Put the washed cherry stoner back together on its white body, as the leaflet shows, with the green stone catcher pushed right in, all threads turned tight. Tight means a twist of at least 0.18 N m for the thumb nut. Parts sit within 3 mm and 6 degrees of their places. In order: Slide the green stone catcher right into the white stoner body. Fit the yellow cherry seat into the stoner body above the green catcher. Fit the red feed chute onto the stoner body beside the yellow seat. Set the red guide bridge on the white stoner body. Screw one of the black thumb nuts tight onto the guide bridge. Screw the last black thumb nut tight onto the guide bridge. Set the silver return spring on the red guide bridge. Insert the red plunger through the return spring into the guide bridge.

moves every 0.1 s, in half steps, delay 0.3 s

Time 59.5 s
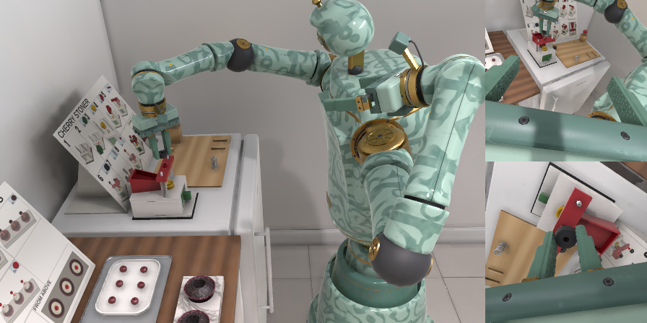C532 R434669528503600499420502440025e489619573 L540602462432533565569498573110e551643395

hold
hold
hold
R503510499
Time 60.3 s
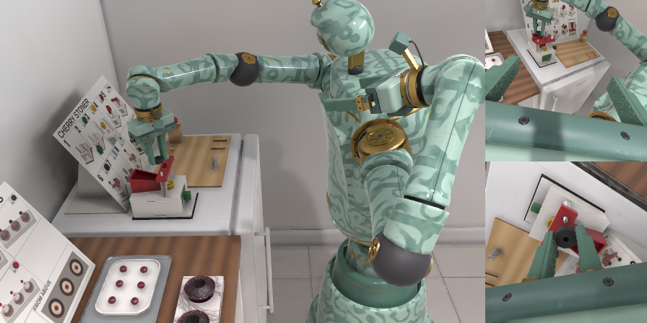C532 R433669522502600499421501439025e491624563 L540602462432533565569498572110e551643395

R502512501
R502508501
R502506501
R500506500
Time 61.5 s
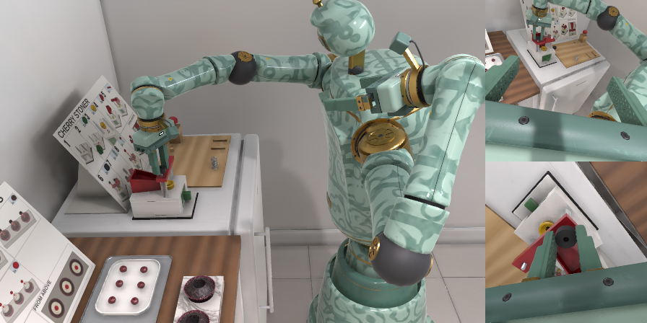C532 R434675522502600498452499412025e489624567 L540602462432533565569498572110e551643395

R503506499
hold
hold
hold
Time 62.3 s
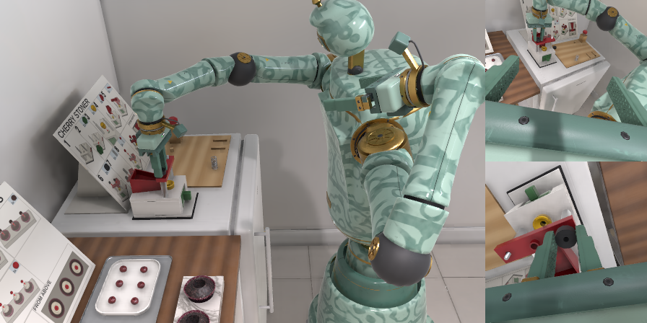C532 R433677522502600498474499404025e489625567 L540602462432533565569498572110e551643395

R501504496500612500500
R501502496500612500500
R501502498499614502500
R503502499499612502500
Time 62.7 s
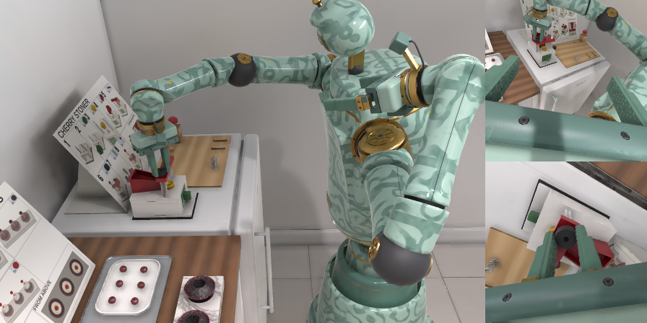C532 R433677522503600499414502449025e489626567 L540602462432533565569498572110e551643395

R503502499500612500500
R501502496500612500500
R501502496500614500500
R501502496500612500500
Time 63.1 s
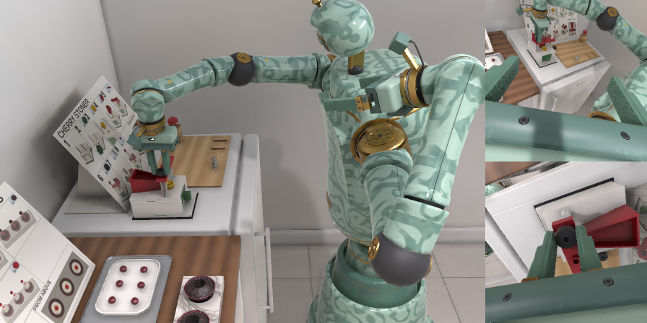C532 R433678522502600498403503526025e489625568 L540602462432533565569498572110e551643395

R501502498500612500500
R501502498500612500500
R501502498500612500500
R501502498500614500500
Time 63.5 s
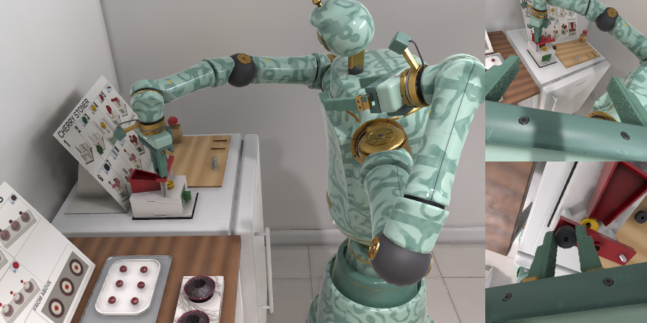C532 R433678522502600498452503588025e489626567 L540602462432533565569498572110e551643395

R501502496500614500500
R501502496500612500500
R501502496500612500500
R501502498500612500500
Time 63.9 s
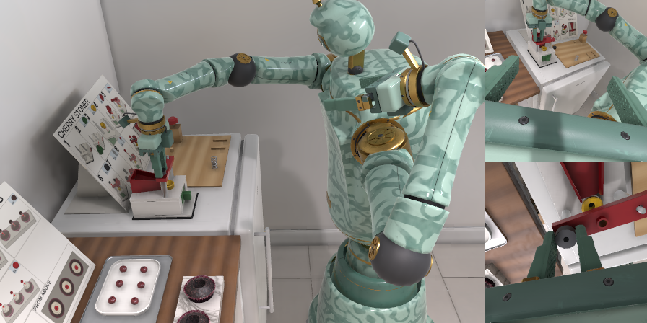C532 R433678522502600498529501596025e489626568 L540602462432533565569498572110e551643395

R501502498500612500500
R501502498501614498500
R501502496501612498500
R501502496500612500500
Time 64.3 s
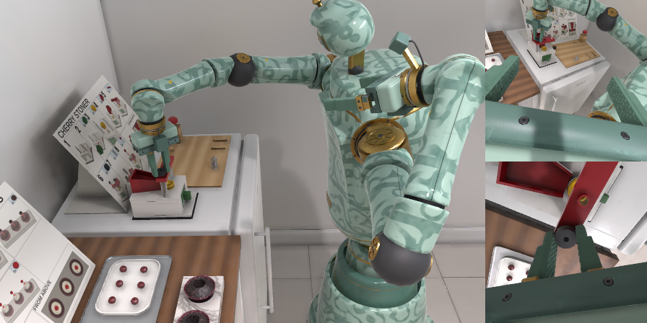C532 R433678522502600498589499546025e488626568 L540602462432533565569498572110e551643395

R501502496500612500500
R501502496500612500500
R501502496500614500500
R501502496500606500500
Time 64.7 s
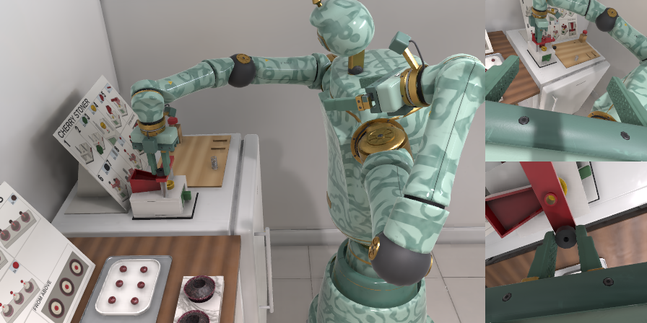C532 R433678522502600498595497469025e489626568 L540602462432533565569498572110e551643395

R501500496500570500500
hold
hold
hold
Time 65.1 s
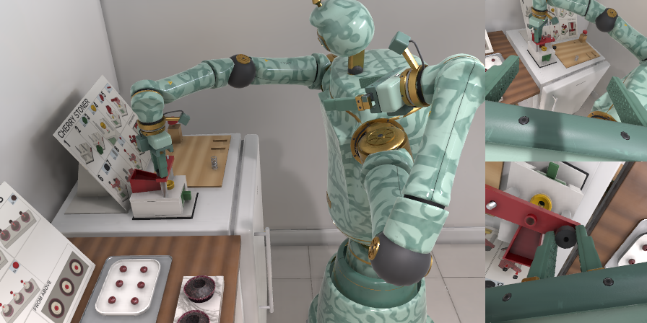C532 R433678522503600498546497411025e489627567 L540602462432533565569498572110e551643395

R501500498500500500510
hold
hold
R503500499
R502500501500478500500
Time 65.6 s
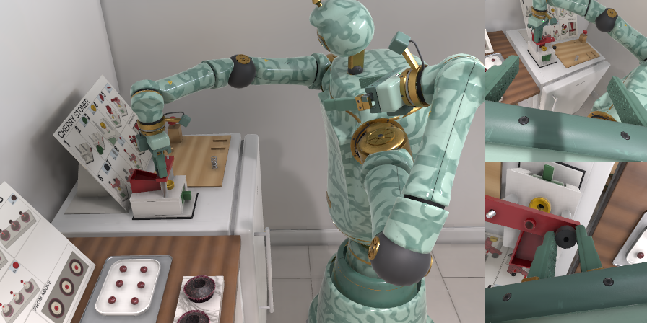C532 R433678522503600498544497410026e489627567 L540602462432533565569498572110e551643395

R502500501500436500500
R500498500500404500500
R500498500500390500500
R500498500500390500500
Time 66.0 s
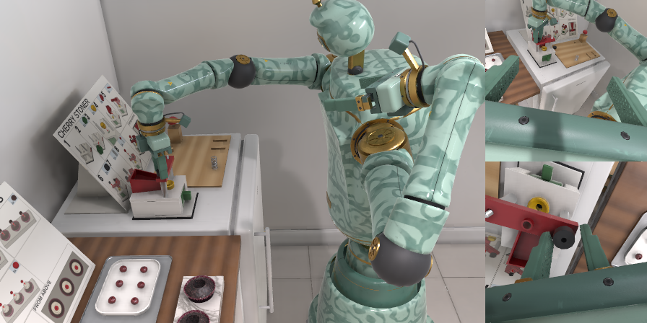C532 R433678521503600498549497413035e489627567 L540602462432533565569498572110e551643395

R501500503500390500500
R501500503500390500500
R500498500498390499500
R500498500498390499500
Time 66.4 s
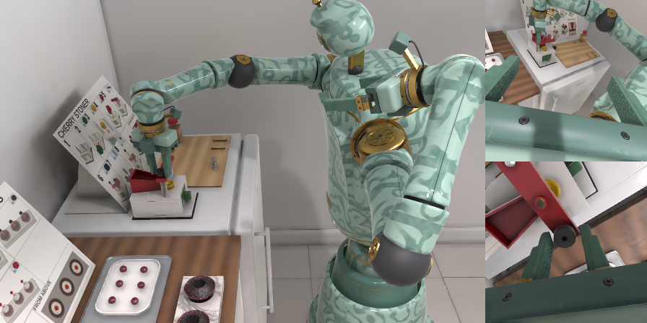C532 R433678521503600499594497467035e489627567 L540602462432533565569498572110e551643395

R500498500500390500500
R502500501499390502500
R502498501500390500500
R502498501500390500500
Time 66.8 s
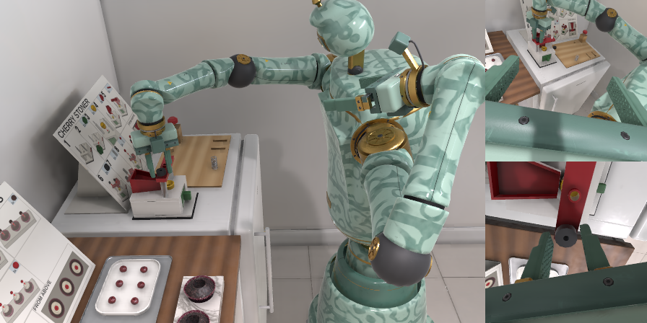C532 R433678521503600498590498543035e489627567 L540602462432533565569498572110e551643395

R501498498500390500500
R500500500500390500500
R500500500500392500500
R502500501500390500500
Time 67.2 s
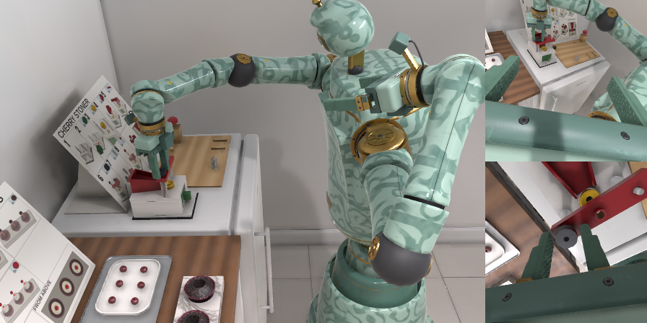C532 R433678522503600498533501594035e489626567 L540602462432533565569498572110e551643395

R502498501500390500500
R499498502500390500500
R499498502498392499500
R502500501498392499500
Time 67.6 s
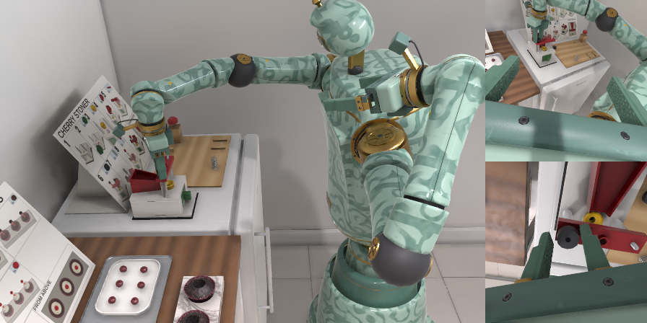C532 R434678521502600499456502590035e489626567 L540602462432533565569498572110e551643395

R502500501500390500500
R500498500500390500500
R500498500500390500500
R500500500500414500500
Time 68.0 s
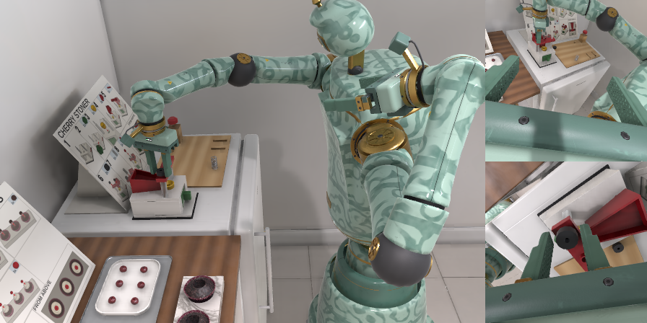C532 R433678522503600498406503533035e489626568 L540602462432533565569498572110e551643395

R502500501500456500500
hold
hold
R500498500500502500465
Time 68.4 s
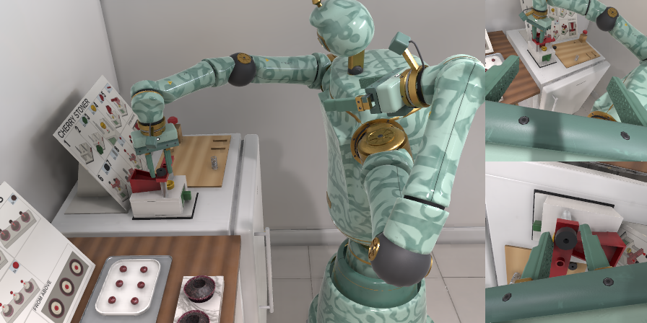C532 R433678521502600498409501458035e489626567 L540602462432533565569498572110e551643395

hold
R500500500500500500500
hold
R500500500500524500500
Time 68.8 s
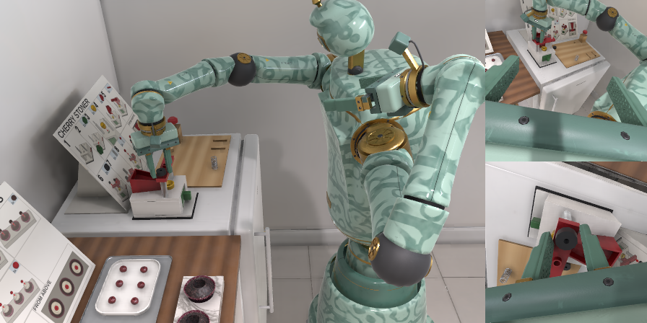C532 R434678521502600498410502456025e489626567 L540602462432533565569498572110e551643395

R500500500500566500500
R500500500500598500500
R502500501500610500500
R502500501500612500500
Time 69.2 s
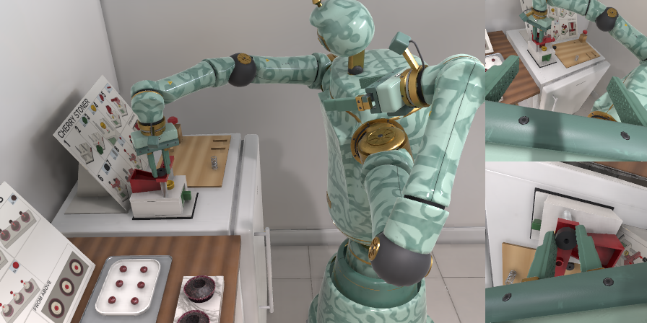C532 R433678521502600498403502476025e489626567 L540602462432533565569498572110e551643395

R502500501500610500500
R502500501500610500500
R504500501500612500500
R504500500500612500500
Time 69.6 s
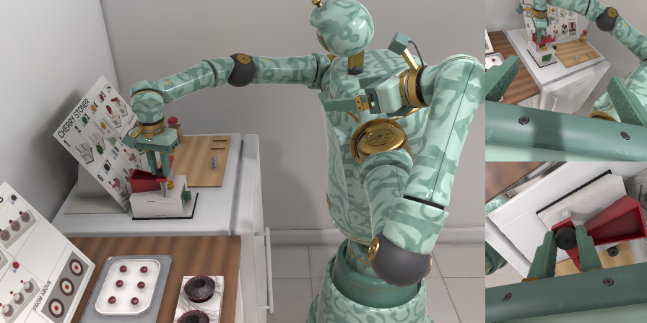C532 R433678521503600498410503543025e489626567 L539602462432533565569498572110e551643395

R504500500500612500500
R504500500500610500500
R505500498501612498500
R505500498501612498500
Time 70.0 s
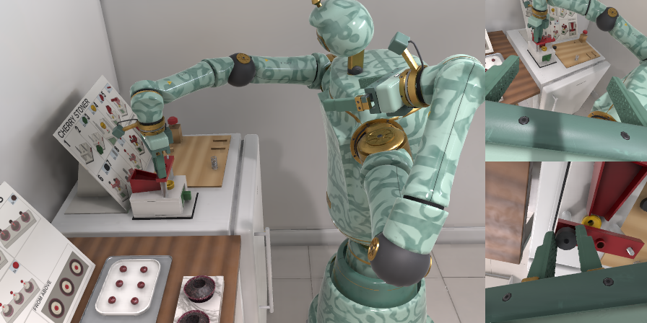C532 R433678522502600498468503595025e489626568 L539602462432533565569498572110e551643395

R505500498500610500500
R505500498500612500500
R506500496500610500500
R504500495500612500500
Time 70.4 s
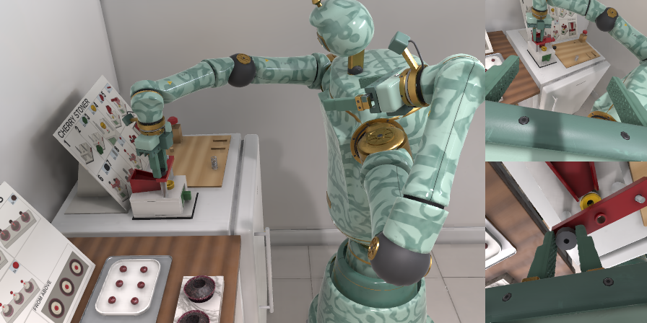C532 R433678522502600498554501584025e489626568 L540602462432533565569498572110e551643395

R504500495498610499500
R504500495498610499500
R502500494498610499500
R502500494498610499500
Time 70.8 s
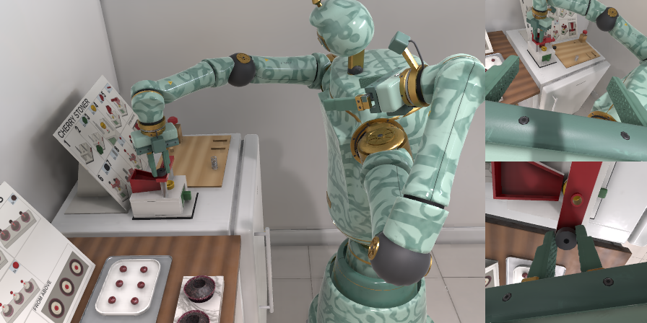C532 R433678522502600499595499530025e489626568 L540602462432533565569498572110e551643395

R502498494500610500500
R500498494500612500500
R500498494497612501500
R500498496497588501500
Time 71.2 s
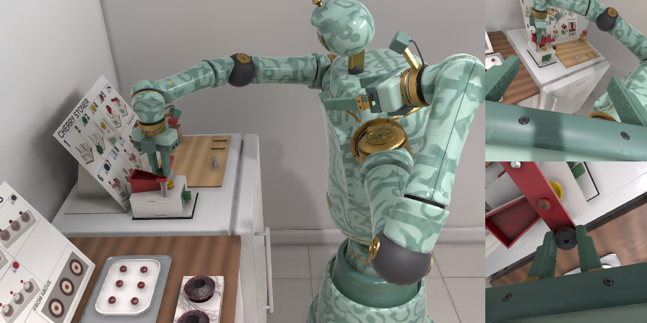C532 R434678522502600499583497444025e489626568 L540602462432533565569498572110e551643395

R500498496499544502500
R500498496500512500500
hold
hold
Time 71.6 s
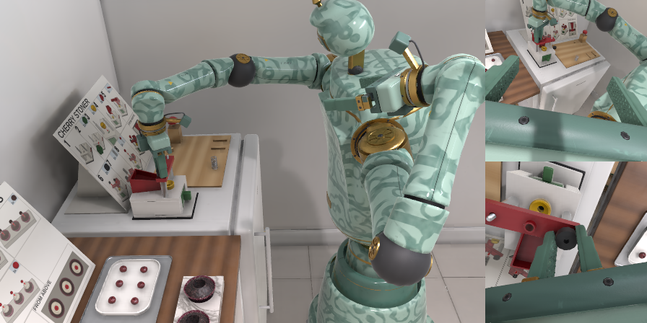C532 R434678522503600499539498408024e488627568 L540602462432533565569498572110e551643395

hold
R500498496499498502510
hold
hold
hold
